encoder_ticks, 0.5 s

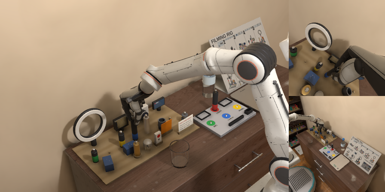R joints -13 21 99 -25 29 19, 717 148 920, 0 0 -100, 100 1 0, 8, tips 22 45 176, 22 87 178, 9 62 97, -14 57 86, -30 57 77. Torso joints 442. Base. Camera -320 829 1862, 67 -49 -55, -62 -78 -7
1896,2281,3175,1758,2379,2267,8,22,45,176,22,87,178,9,62,97,-14,57,86,-30,57,77,442,0,0,2048

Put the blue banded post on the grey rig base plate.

1900,2253,3166,1775,2419,2225,0,23,66,170,25,67,171,9,62,90,-15,58,80,-30,59,73,442,0,0,2048
